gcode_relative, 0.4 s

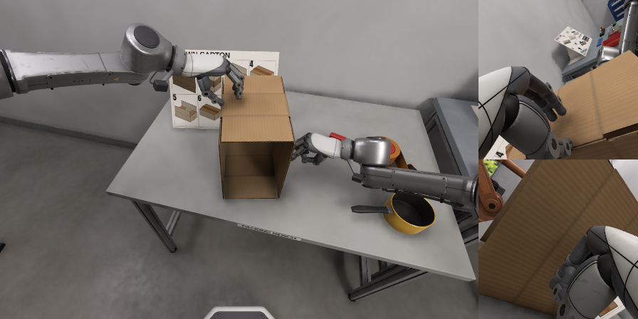R 614 -182 874, 20 55 -81, 27 77 58, 0, tips 23 48 87, 18 55 135, 6 47 80, -11 44 71. L 653 28 1088, 10 -36 -93, -25 89 -37, 33, tips 15 -27 134, 25 -76 135, 7 -77 135, -11 -77 131. Base. Head 0 52. Camera 130 -1 1485, 62 0 -79, 0 -100 0

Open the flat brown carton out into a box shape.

T1 G91 G1 X-0.7 Y-1.2 Z0.8 A0.1 B0.2 C-0.1 S0.0
T2 G91 G1 X0.6 Y-0.2 Z-0.4 A0.0 B0.0 C0.0 S43.0
T2 M100 (thumb) -0.7 3.4 0.3
